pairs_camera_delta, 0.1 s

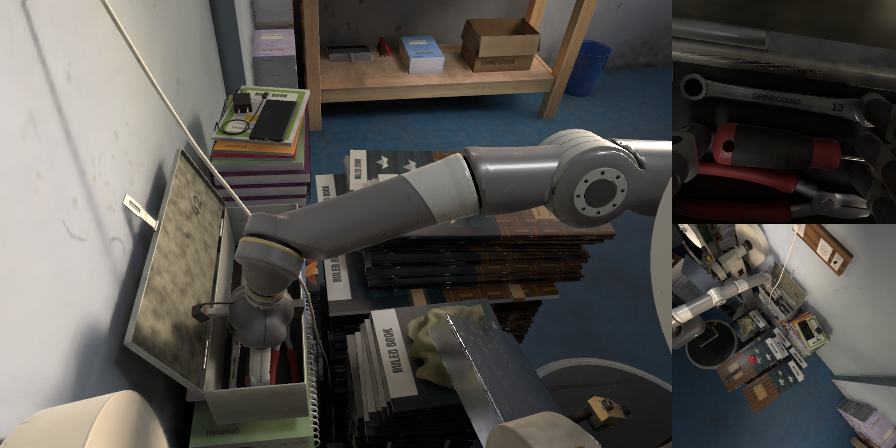R -144 228 799, -22 71 67, -18 -70 69, 115, tips 0 -71 176, 30 68 178, 0 68 178, -30 69 178. Camera 1421, 0 -72 -69

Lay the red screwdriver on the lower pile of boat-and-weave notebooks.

position x=+0 y=+1 z=+1 rotation rx=-0.4 ry=+0.0 rz=+0.0 grip=-23 thumb thumb_x=+0 thumb_y=+13 thumb_z=+0 index index_x=+0 index_y=-12 index_z=+0 middle middle_x=+0 middle_y=-11 middle_z=+0 ring ring_x=+0 ring_y=-13 ring_z=+0
